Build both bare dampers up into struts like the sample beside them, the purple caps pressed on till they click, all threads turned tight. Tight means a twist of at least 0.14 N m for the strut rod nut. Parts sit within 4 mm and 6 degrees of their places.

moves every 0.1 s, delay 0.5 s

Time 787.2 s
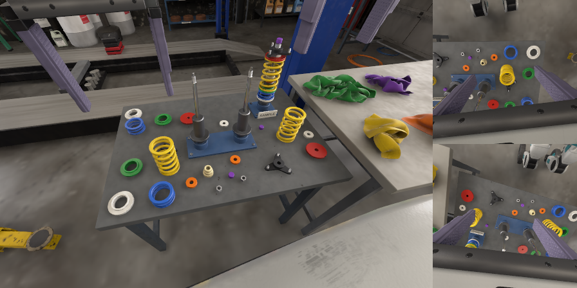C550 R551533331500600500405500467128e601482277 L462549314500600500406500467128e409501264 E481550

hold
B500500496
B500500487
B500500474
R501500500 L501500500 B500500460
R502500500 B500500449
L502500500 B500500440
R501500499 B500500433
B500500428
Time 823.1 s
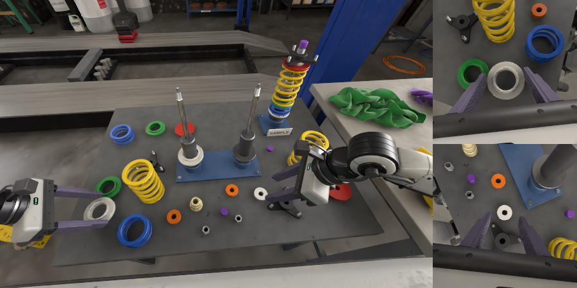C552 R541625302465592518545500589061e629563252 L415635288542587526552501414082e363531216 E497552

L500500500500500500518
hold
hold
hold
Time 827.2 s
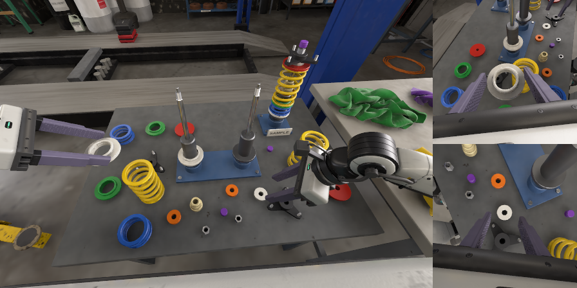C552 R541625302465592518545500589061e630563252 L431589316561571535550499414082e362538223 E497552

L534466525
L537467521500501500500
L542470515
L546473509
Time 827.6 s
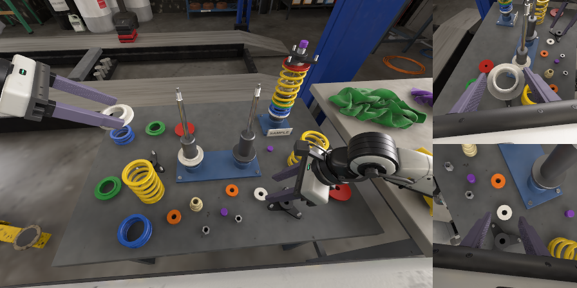C552 R541625302465592518545500589061e630563252 L442573331562571534549500413082e367550245 E497552

L549478502
L551483496
L553488492
L553491489
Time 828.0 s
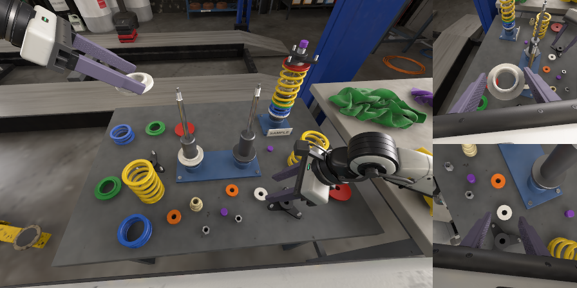C552 R541625302465592518545500589061e630563252 L456558342562571533547499412082e378548267 E497552

L553495488501501499500
L553497489
L554500491500502499500
L554503492500502500500
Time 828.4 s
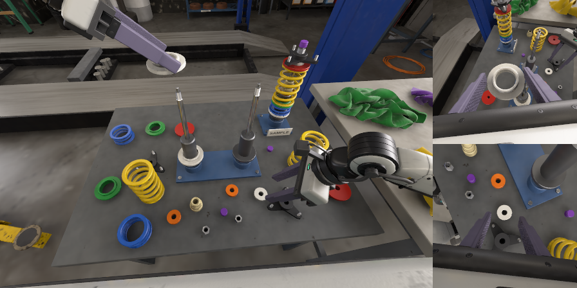C552 R541625302465592518545500589061e630563252 L478548343562571533547499412082e390543280 E497552

L549506494
L541510495500501499500
L527517497500502499500
L513526498
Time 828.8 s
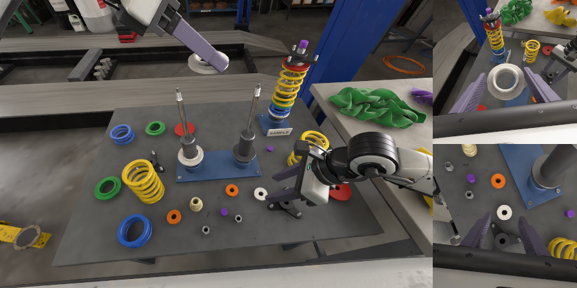C552 R541625302465592518545500589061e630563252 L501546339563571533547500412082e402539289 E497552

L504537499
L500547500
L500552500
L500554500
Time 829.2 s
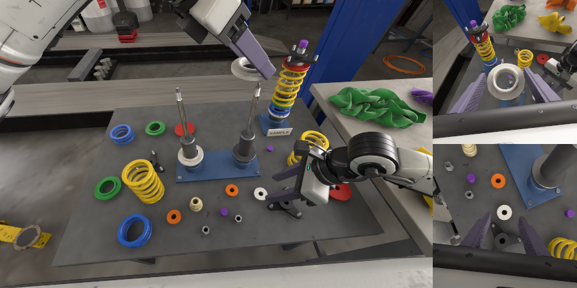C552 R541625302465592518545500589061e629563252 L522548336563571531545500410082e417537296 E497552

L499553500
L499550500
L500540500
L500529500
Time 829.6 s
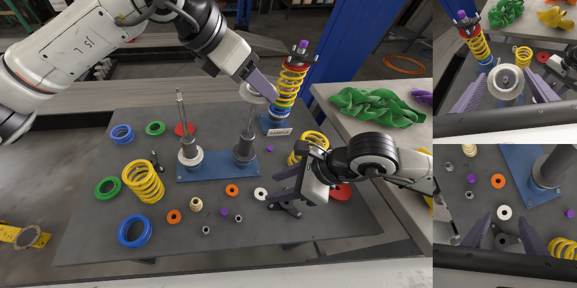C552 R541625302465592518545500589061e630563252 L526564335564571530543500410082e417546295 E497552

L500515500
hold
hold
hold
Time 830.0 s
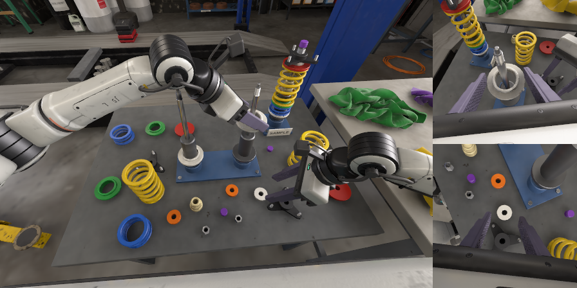C552 R541625302465592518545500589061e630563252 L526587335564571530543499410082e414559291 E497552

hold
L499505500
L498510500
L498512500
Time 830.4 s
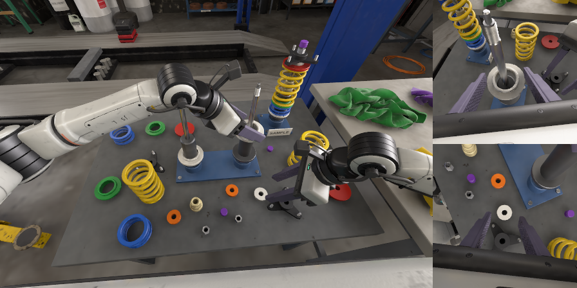C552 R541625302465592518545500589061e630563252 L526595335564571530543500410082e414563290 E497552

L500512500
L500516500
L500522500
L499527500
L499539500
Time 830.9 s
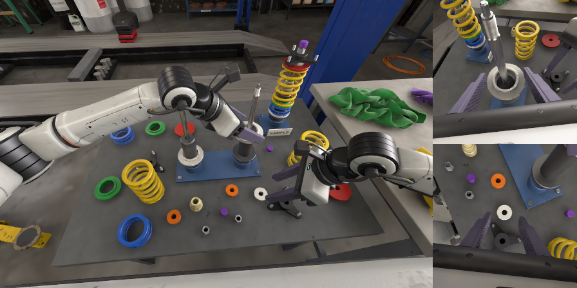C552 R541625302465592518545500589061e630563252 L526597335564571530543500410082e414564289 E497552

R501502501499500500500 L498548499
L497542499
L497535499499500503500
L497532500
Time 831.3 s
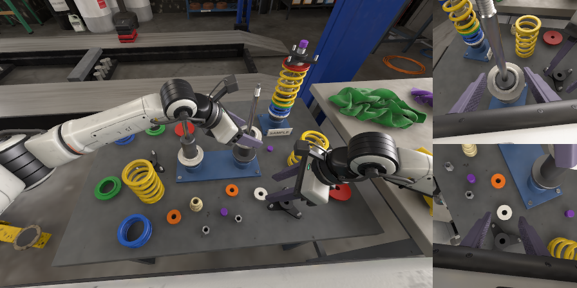C552 R541625302465592518545500589061e630563252 L526602336565570531543500410082e413567288 E497552

L502512499
hold
L500500500
hold
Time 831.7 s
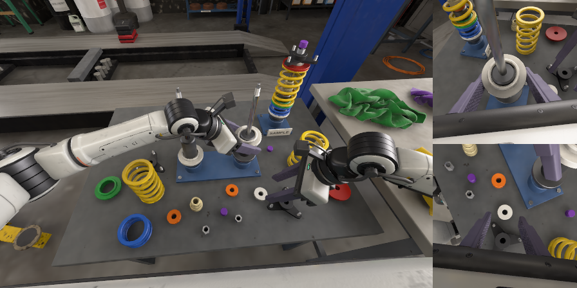C552 R541625302465592517545500589061e630563252 L526612336566568532544500410082e413573286 E497552

R500500500 L500500500
hold
L499500499500497500500
L498500499500494500500
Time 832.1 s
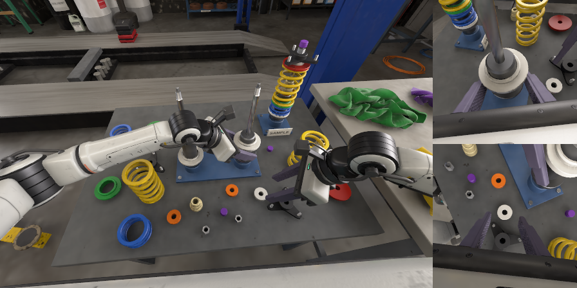C552 R541625302465592517545500589061e630563252 L526620335564570531544500410072e414575284 E497552

L497500499500490500500
L496500498500486500500
L495500496500484500500
L495500495500483500500
